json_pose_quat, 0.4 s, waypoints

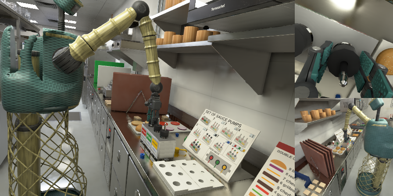R 605 -352 152, 1 1 -100, 3 100 1, 52. Base. Camera -58 -1420 544, 48 86 -19, 88 -47 11
{"arm": {"position": [0.605, -0.352, 0.152], "rotation": [0.003, 0.014, 1.000, 0.003], "gripper": 0.052}, "base": [0.000, 0.000, 0.000]}

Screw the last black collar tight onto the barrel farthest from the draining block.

{"arm": {"position": [0.605, -0.355, 0.149], "rotation": [0.000, 0.189, 0.982, -0.001], "gripper": 0.066}, "base": [0.000, 0.000, -0.001]}
